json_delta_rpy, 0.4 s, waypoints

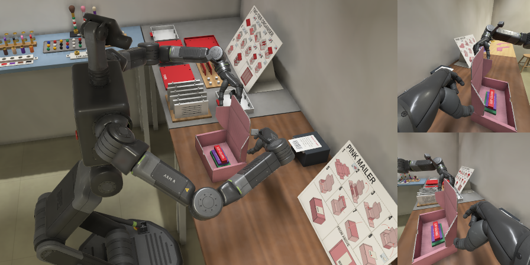R 518 -118 985, -36 50 -78, 60 77 22, 37, tips 15 11 124, 15 82 125, 6 44 74, -10 40 66, -21 39 60. L 505 140 984, -30 -55 -78, -69 69 -22, 37, tips 15 -11 125, 15 -83 125, 7 -43 74, -10 -40 66, -22 -39 60. Base. Camera 8 -1267 2088, 19 74 -65, 97 -25 1

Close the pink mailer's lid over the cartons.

{"right": {"position": {"x": -3.2, "y": 4.5, "z": -9.7}, "rotation": {"roll": 0.0, "pitch": 0.0, "yaw": 0.5}, "thumb": {"thumb_x": 0.1, "thumb_y": 0.3, "thumb_z": 0.0}, "index": {"index_x": 0.0, "index_y": -0.1, "index_z": 0.0}, "middle": {"middle_x": 0.0, "middle_y": 0.0, "middle_z": 0.4}, "ring": {"ring_x": -0.1, "ring_y": -0.2, "ring_z": -0.1}, "little": {"little_x": 0.6, "little_y": 0.0, "little_z": 0.1}}, "left": {"position": {"x": -4.3, "y": -5.5, "z": -9.0}, "rotation": {"roll": 0.5, "pitch": 0.1, "yaw": 0.0}, "thumb": {"thumb_x": 0.0, "thumb_y": 0.1, "thumb_z": 0.0}, "middle": {"middle_x": 0.0, "middle_y": 0.1, "middle_z": 0.0}, "ring": {"ring_x": 0.0, "ring_y": -0.1, "ring_z": -0.6}, "little": {"little_x": 0.2, "little_y": 0.0, "little_z": 0.0}}, "base": {"forward": 0.1, "left": 0.0, "turn_left": 0.0}}
